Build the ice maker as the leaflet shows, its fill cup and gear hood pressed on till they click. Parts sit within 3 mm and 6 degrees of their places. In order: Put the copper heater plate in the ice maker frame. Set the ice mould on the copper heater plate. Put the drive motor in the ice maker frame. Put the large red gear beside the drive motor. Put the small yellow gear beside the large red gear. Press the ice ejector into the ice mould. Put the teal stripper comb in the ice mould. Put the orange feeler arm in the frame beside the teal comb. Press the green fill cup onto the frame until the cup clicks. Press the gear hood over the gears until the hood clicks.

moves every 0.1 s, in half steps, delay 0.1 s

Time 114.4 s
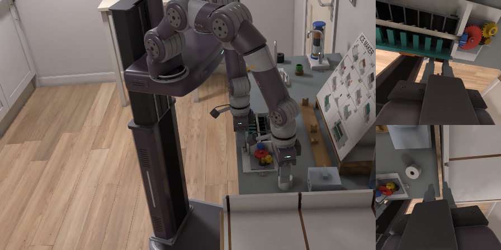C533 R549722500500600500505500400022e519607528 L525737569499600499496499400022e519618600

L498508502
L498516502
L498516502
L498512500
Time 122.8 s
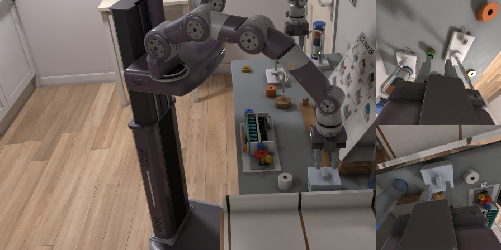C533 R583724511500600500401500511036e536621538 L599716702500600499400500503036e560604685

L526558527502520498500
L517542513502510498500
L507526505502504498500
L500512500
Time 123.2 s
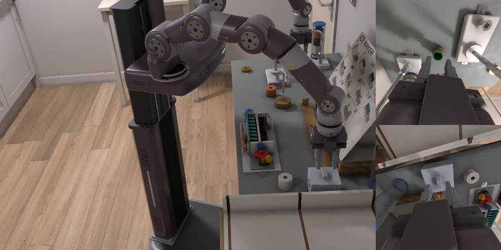C533 R583724511500600500401500511036e536621538 L605729710499600499402499518036e565617691

hold
hold
hold
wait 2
L497498497
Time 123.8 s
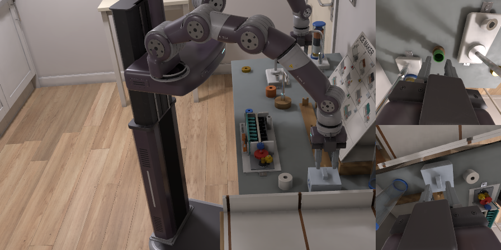C533 R583724511500600500401500511036e536621538 L605731710500600500402500518036e566619691

hold
hold
L498496498
hold
hold
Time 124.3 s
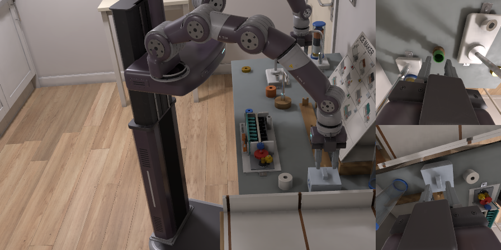C533 R583724511500600500401500511036e536621538 L605731709500600500402500518036e566619690

hold
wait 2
L496502499500500500516
L496508499
L496510499
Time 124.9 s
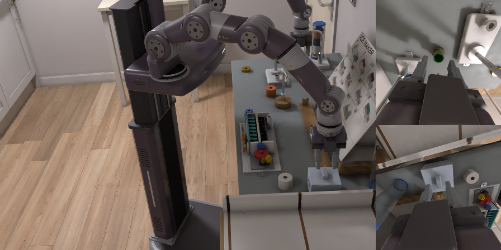C533 R583724511500600500401500511036e536621538 L605731709500600500402500518052e566619690

L498510498
L498514498
L498518498
L496524499
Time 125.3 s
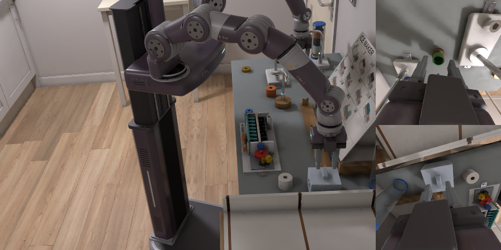C533 R583724511500600500401500511036e536621538 L605735709500600500402500518052e567623691

L498526500
L498520500
L498512498
L498504498
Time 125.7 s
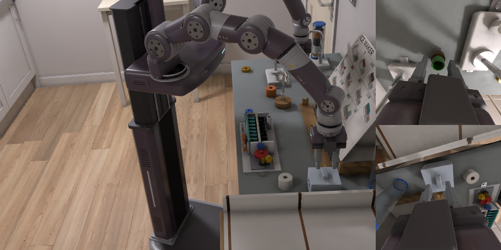C533 R583724511500600500401500511036e536621538 L605740709500600500402500518052e567626691

hold
hold
L498498498500500500460
L498498498500500500460
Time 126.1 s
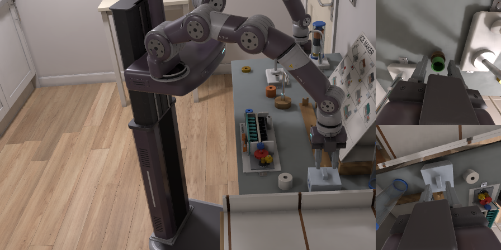C533 R583724511500600500401500511036e536621538 L605740709500600500402500518050e567627691

L498498500500500500466
hold
hold
hold
L498484498
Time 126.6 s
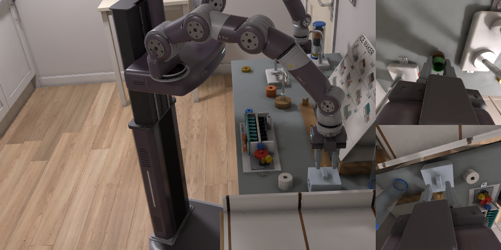C533 R583724511500600500401500511036e536621538 L605740709500600500402500518031e567627691

L495468497
L492446493500492500500
L486428485500484500500
L469424462500476500500
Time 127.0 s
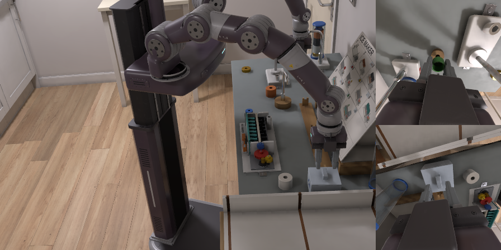C533 R583724511500600500401500511036e536621538 L604732708500600500401500514031e566621691

L452434439500468500500
L440452425500466502500
L435466418500468502500
Re500500500 L430480415500472502500e466462448
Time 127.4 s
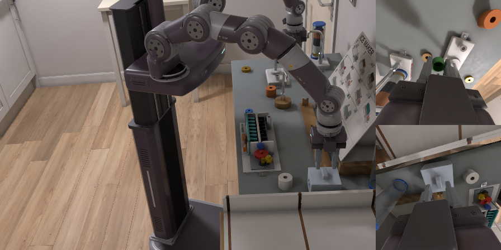C533 R583724511500600500401500511036e536621538 L594720695501600501400501492031e560605683

L430490413500472502500e468470448
L430496415500474502500e471478451
L430498413500474500500
L430500413500474500500
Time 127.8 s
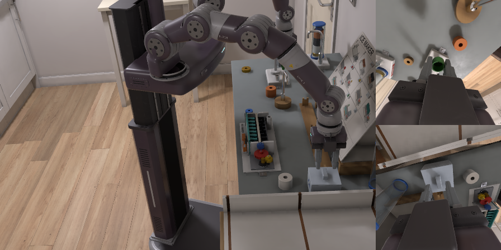C533 R583724511500600500401500511036e536621537 L579718677500600503404501472031e552598671

L434500414500476500500
L435502412498476500500
L437502408496474501500
L442500404496472499500
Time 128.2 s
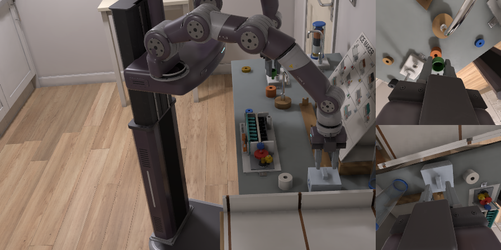C533 R583724511500600500401500511036e536621537 L566719658501600503411502454031e545595659

L448500403496474499500e478498437
Re498506500 L456502401496474501500e487498433
L463502398496472501500e487502433
Re498502500 L475502395496474501500e484508438
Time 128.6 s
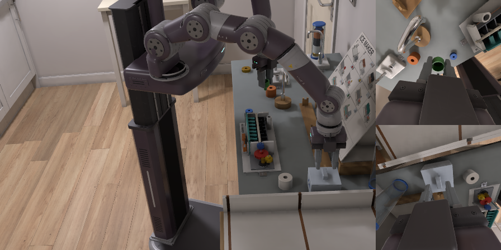C533 R583724511500600500401500511036e536622538 L555719634501600502424502435031e538595642

L486502392496474501500
L495502393497474503500
L500504398496474501500
L502514416498476500500
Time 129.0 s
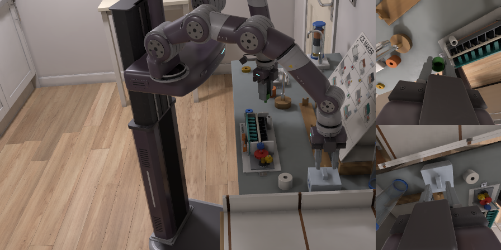C533 R583724511500600500401500511036e536621538 L554719613500600501436501423031e536597632

L502522436498480500500
L500522465
L499518488498494500500
L498510500
